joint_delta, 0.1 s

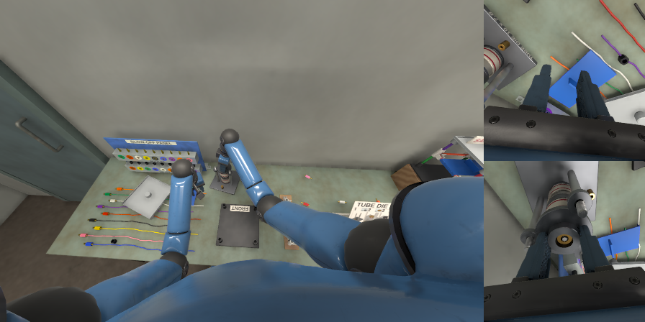R joints -19 29 82 8 -103 -44, 589 -11 162, 8 18 -98, -91 42 0, 41. L joints -12 9 109 0 -112 28, 481 134 142, 9 -2 -100, -28 96 -4, 36. Torso joints 740. Base. Camera 103 -13 856, 58 -11 -81, -19 -98 0

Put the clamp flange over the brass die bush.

R500498501500500500515 L499500501500500500500 B500500500
